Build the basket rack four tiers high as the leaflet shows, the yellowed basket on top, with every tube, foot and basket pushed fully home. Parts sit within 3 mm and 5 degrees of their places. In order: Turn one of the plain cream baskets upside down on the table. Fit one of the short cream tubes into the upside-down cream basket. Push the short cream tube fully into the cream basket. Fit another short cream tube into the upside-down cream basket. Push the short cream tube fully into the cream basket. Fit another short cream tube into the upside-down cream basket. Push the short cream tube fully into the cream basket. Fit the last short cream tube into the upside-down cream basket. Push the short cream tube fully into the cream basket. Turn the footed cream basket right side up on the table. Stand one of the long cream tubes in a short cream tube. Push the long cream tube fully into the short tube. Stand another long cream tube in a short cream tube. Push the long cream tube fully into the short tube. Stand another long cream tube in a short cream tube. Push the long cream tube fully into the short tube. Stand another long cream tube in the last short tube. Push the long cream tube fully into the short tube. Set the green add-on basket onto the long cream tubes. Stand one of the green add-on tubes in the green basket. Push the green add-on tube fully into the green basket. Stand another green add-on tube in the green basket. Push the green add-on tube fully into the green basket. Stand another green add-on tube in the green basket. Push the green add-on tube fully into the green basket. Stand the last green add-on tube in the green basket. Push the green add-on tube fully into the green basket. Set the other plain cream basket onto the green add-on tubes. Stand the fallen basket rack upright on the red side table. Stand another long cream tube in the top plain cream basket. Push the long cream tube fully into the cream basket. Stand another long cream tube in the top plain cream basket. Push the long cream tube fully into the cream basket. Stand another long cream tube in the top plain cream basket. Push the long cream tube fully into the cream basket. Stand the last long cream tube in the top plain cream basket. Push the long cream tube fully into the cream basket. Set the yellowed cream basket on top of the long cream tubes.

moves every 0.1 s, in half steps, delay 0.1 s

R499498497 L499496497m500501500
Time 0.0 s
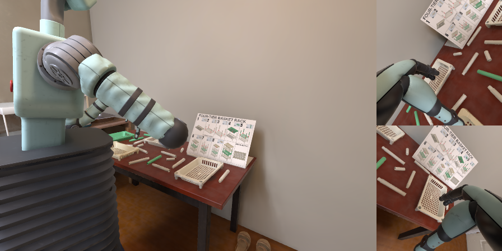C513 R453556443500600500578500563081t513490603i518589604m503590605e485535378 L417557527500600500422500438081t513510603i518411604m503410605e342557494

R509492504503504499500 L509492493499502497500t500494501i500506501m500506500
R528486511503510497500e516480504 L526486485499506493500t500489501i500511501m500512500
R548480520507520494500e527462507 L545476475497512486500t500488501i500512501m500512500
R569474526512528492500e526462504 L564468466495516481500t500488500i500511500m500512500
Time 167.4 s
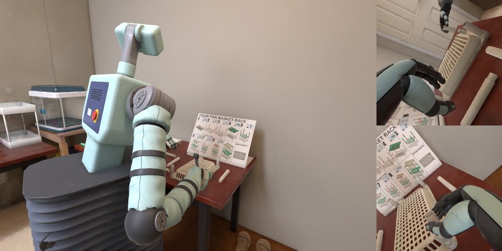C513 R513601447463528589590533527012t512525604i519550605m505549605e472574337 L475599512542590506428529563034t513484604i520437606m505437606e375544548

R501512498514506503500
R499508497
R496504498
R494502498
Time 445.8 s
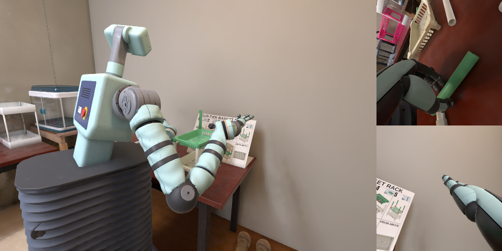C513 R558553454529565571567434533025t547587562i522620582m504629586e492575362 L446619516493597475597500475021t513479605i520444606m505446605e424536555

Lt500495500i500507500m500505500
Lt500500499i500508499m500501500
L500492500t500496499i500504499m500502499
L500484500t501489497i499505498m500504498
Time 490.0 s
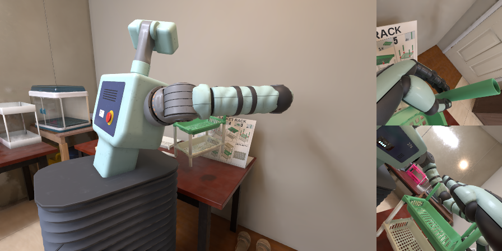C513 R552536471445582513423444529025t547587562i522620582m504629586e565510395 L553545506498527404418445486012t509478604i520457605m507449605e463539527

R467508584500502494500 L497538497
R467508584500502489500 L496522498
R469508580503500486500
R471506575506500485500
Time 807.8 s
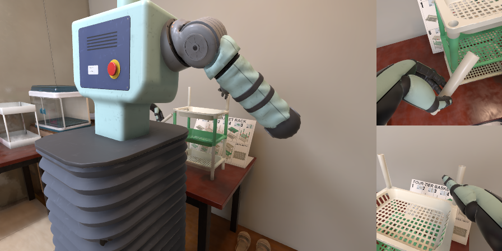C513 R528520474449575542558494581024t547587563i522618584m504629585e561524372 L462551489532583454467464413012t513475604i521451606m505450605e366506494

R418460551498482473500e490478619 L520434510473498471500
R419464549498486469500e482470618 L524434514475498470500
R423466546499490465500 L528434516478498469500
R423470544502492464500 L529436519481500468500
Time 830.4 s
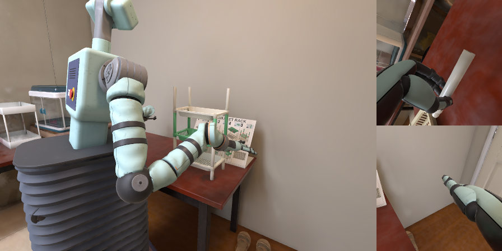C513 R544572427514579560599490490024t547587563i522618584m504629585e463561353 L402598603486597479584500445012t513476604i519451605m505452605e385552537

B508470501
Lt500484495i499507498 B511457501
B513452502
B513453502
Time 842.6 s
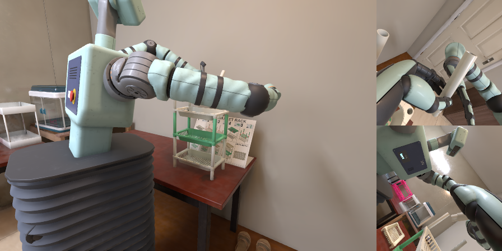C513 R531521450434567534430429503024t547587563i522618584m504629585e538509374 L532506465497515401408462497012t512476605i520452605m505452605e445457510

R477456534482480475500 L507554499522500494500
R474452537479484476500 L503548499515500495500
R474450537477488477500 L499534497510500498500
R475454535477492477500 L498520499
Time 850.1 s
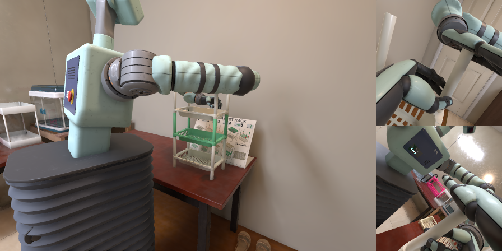C513 R525521463453588504412453505024t547587563i522618584m504629585e537497398 L531527466511532406401508491012t513476604i520451606m505453606e444479522

Lt496485495
hold
R498514499 Lt498492498i499504499m500505498
R496496498 Lt500499500i500501500m500501500
R496472488497496501500 Lt500501500i500499500m500499500
R497446471497492497500 Lt499501500i500498500m500498500
R495434448495490491500 Lt499501500i500497500m500497500
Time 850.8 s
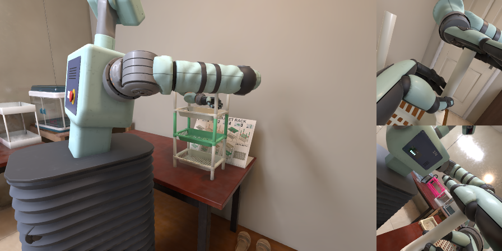C513 R525519462453588502412453505024t547587563i522618584m504629585e538495397 L532527466511532406401507491014t514478605i520450606m505452606e444479522

R495438429495490487500 Lt499502500i500497500m500497500
R499446419494492489500 L493492501t500507500i500491500m500489500
R502452416494494493500 L494490515497500501500t500510500i500487500m500485500
R504454417496498500500 L495478524492498503500t500507500
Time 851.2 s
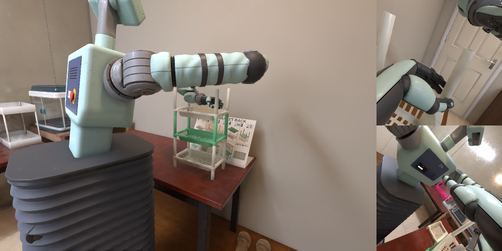C513 R526505446461592496408461500024t547587563i522618584m504629585e539484381 L531526467511531406401508491026t513483605i520443606m505444606e443478523

R506452418498502506500 L495454522486498503500t500502500
R504452417501506509500 L494434508479500504500
R504456417504508512500 L496420490474498506500
R504462428505508515500 L498412473469498507500
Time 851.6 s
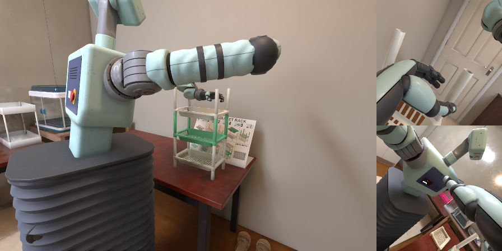C513 R528496430459591497409459502024t547587563i522618584m504629585e538480369 L531517470511522403401504489039t513487605i520435606m505435606e440474524

R501472451505508513500 L498410469466498508500
R498484473503504508500 L499412471464498509500
L498414473464496509500
L498414478464496509500
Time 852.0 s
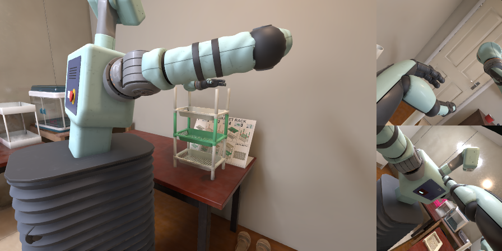C513 R528490418451587503413451505024t547587563i522618584m504629585e536479357 L532494463513495401401493487039t513486605i520435606m505435606e438469525

L498416480464498509500e500488496
L498418480464498509500
R496498498 L498420480464498509500
L499424487464498509500
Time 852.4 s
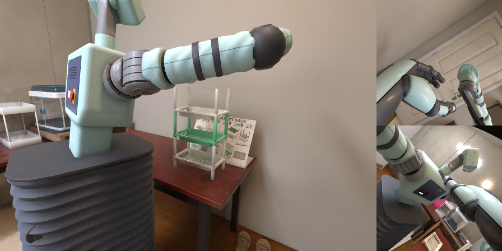C513 R528490418451587503413451505024t547587563i522618584m504629585e536479357 L532478459516473405402484488039t513486605i520435606m505435606e437467525

L499426493464496509500
L498428495464496509500
L499430497464498509500e503500497
L497430501462498508500e504496495
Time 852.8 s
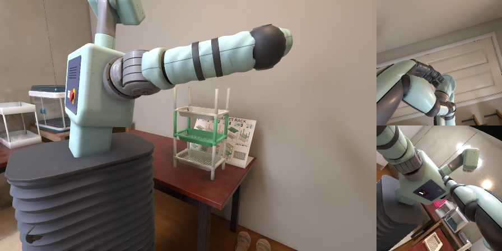C513 R529490418451587502413451505024t547587563i522618584m504629585e536479358 L533461457521450416404474492039t513486605i520435606m505435606e437468525

L498432504462498508500e502492494
L500436506464498509500
L498438510464498509500
L497442514464498509500
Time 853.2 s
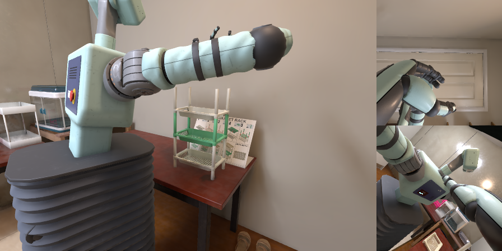C513 R529490418451587502413451505024t547587563i522618584m504629585e536479357 L534445459526430434406466499039t513486605i520435606m505435606e437465524

L498446516464498509500
L497448518464498509500
L496450520464498509500
L497454523464498509500
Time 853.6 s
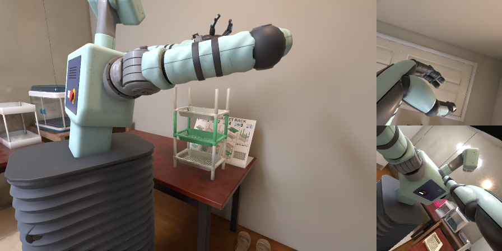C513 R529490418451587502413451505024t547587563i522618584m504629585e536479358 L534433463532416455409460508039t513486605i520435606m505435606e437462522

L497458527462496508500
L496462531463496506500
L495464533463498506500
L494468534465498507500
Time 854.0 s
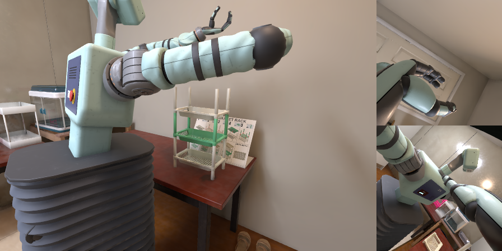C513 R529490418451587502413451505024t547587563i522618584m504629585e536479358 L534424470538410481411459518039t513486605i520435606m505435606e436460521

L494474536465498507500e496492498
L493478538463498506500
L492480540463498506500
L491484542464498504500
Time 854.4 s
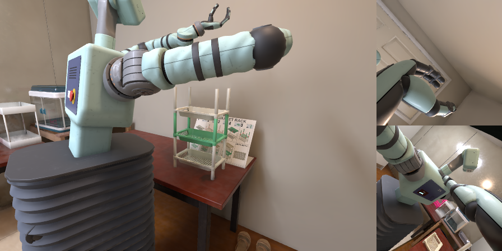C513 R529490418451587502413451505024t547587563i522618584m504629585e536479358 L534419478543410507413460529039t513486605i520435606m505435606e435458521

L489490543464498504500
L489496537468498504500
L492498518
hold
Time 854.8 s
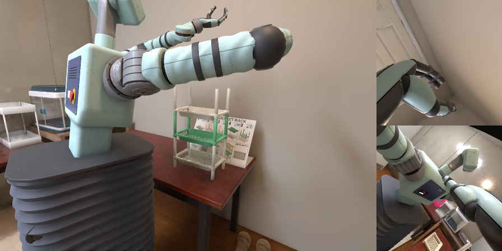C513 R529490418451587502413451505024t547587563i522618584m504629585e536479358 L533417488546417531414466537039t513486605i520435606m505435606e434459523

hold
L492498520485500500500
L487502542469498502500
L484508550462496504500
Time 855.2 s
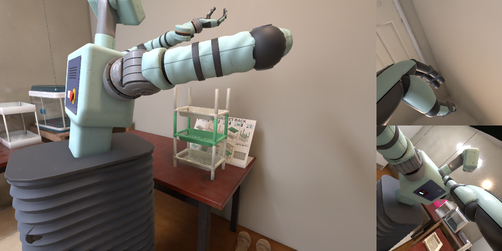C513 R529490418451587502413451505024t547587563i522618584m504629585e536479358 L532418490546419536414468539039t513486605i520435606m505435606e434460524

L483512551462496502500
L481516551463498500500
L479522550463498500500e487516516
L478528554462496502500e487518516
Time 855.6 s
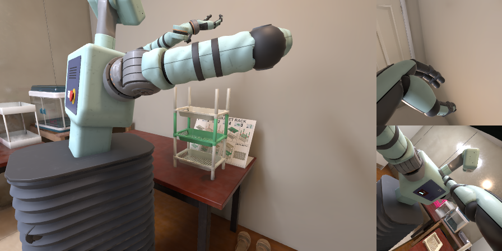C513 R529490418451587502413451505024t547587563i522618584m504629585e536479358 L529421502547433558413479545039t513486605i520435606m505435606e432464527

L475530555463494500500
L473536554463496500500
L469542554464496498500
L467546553462494497500
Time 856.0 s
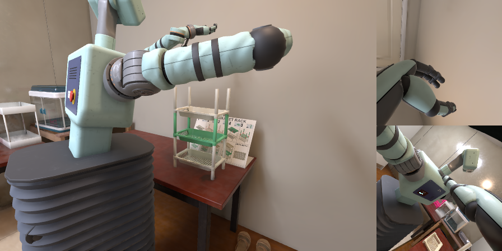C513 R529490418451587502413451505024t547587563i522618584m504629585e536479358 L525430515545453576412491547039t513486605i520435606m505435606e428470532

L464550555462492497500
L463556554465492496500
L461562553465492496500e467538523
L459566552466492494500
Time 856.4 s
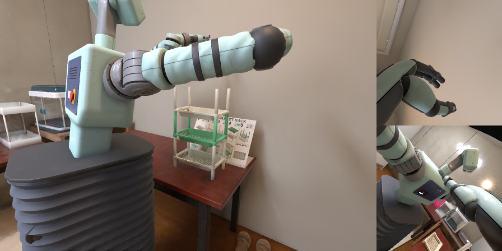C513 R529490418451587502413451505024t547587563i522618584m504629585e536479358 L517442527541475588410506543039t513486605i520435606m505435606e422479537

L455566551466492494500
L454570548466492494500
L453572546468490493500
L452574543470490494500
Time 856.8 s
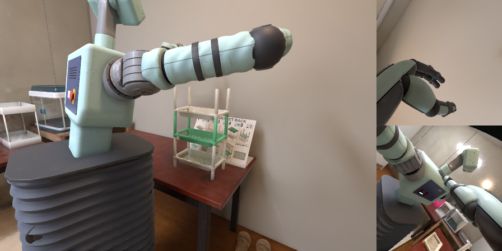C513 R528490418451587502413451505024t547587563i522618584m504629585e536479357 L508459539535498594409521535039t513486605i520435606m505435606e413488542

L451574540470490494500
L447574539473490493500e444538509
L446576536475490492500e441534506
L447576534475490492500
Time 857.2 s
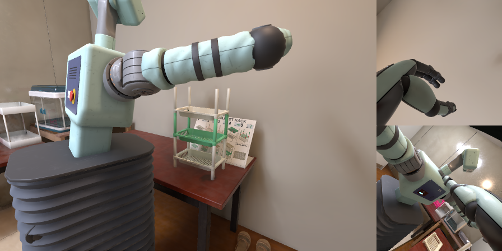C513 R528490418451587502413451505024t547587563i522618584m504629585e536479358 L497477548529517594408532522039t513486605i520435606m505435606e401497545

L448576532475490492500
L447578530476488495500
L443576528479488493500
L442578526480488492500e437522491
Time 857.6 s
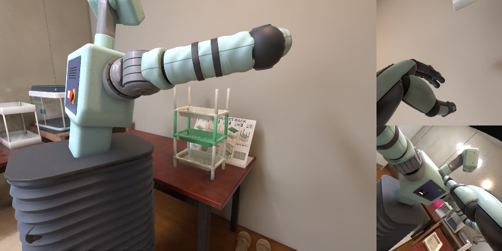C513 R528490418451587502413451505024t547587563i522618584m504629585e536479358 L485495555523533591409540509039t513486605i520435606m505435606e387505544

L443578524480488492500
L443576524479488493500
L441578521481488494500
L440578519483488493500
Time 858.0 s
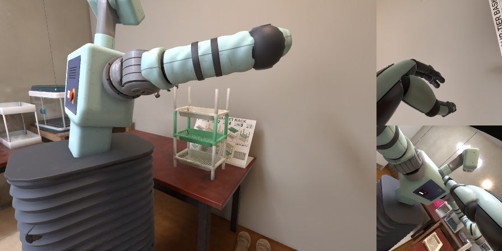C513 R528490418451587502413451505024t547587563i522618584m504629585e536479358 L472513561518546587412546494039t513486605i520435606m505435606e372509542

L440578519484488491500e449512481
L439578516484488491500e452508480
L440578514483488493500
L440580514485488494500
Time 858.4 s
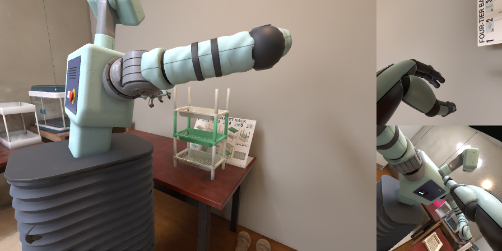C513 R528490418451587502413451505024t547587563i522618584m504629585e536479358 L459532565514556582416550480039t513486605i520435606m505435606e360512537

L441582512488488493500
L442580509488488493500e464522477
L443580507490488494500e471522477
L443580507490488494500e473526476
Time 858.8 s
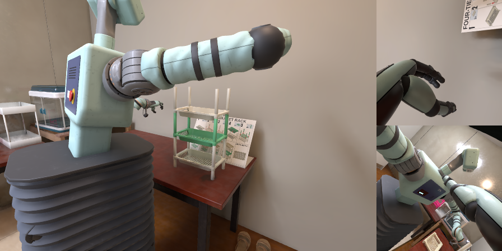C513 R528490418451587502413451505024t547587563i522618584m504629585e536479358 L446551568511563577421552468039t513486605i520435606m505435606e350515532

L448572506490490494500e478526476
L462554504493492495500e483520482
L476532501496494498500e494516489
L487514499
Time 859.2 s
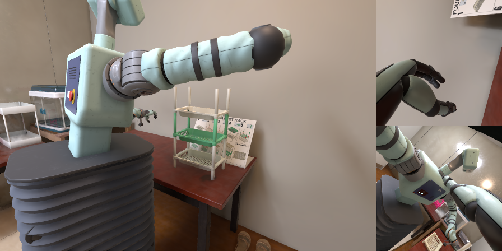C513 R528490418451587502413451505024t547587563i522618584m504629585e536479358 L435567569509568573426553459039t513486605i520435606m505435606e345520527

hold
hold
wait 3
R499496497 L500498500
L502498501
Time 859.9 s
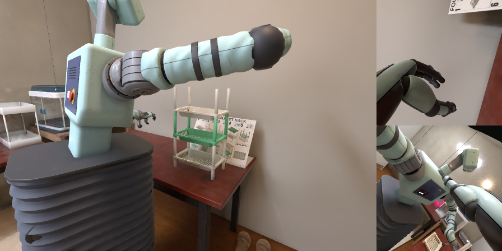C513 R528490419451587502413451505024t547587563i522618584m504629585e536479358 L434569569508569572427553457039t513486605i520435606m505435606e344521526

R499498497
L499496497
hold
B500499501
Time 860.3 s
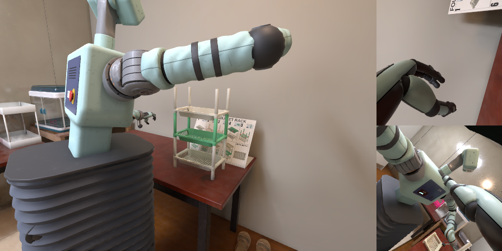C513 R529490418451587502413451505024t547587563i522618584m504629585e536479358 L434569569507569572427553457039t513486605i520435606m505435606e345521526

B496495510
B489487526
L498494495501500498500 B483479543
B479473555
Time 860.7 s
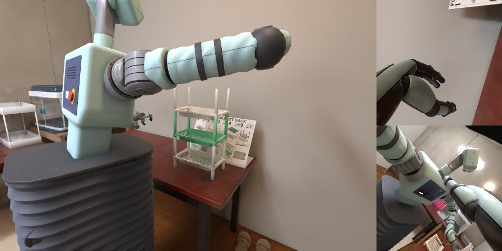C513 R528490421451587499413451500024t547587563i522618584m504629585e538479359 L426570566504569572429553453039t513486605i520435606m505435606e340521520

B477470560
B477470559
B479474553
B485480540
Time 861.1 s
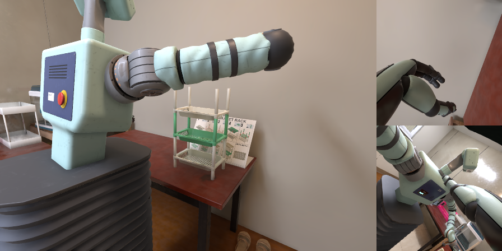C513 R525490424452587490415451483024t547587563i522618584m504629585e547479368 L396568547490569572440553441039t513486605i520435606m505435606e320521483

B492489522
hold
hold
hold
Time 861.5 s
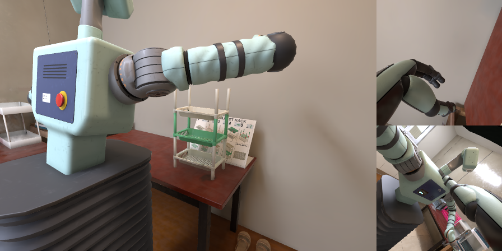C513 R525490426452587488415451480024t547587563i522618584m504629585e549479370 L391569543487569571442553438039t513486605i520435606m505435606e317522476

hold
hold
hold
hold
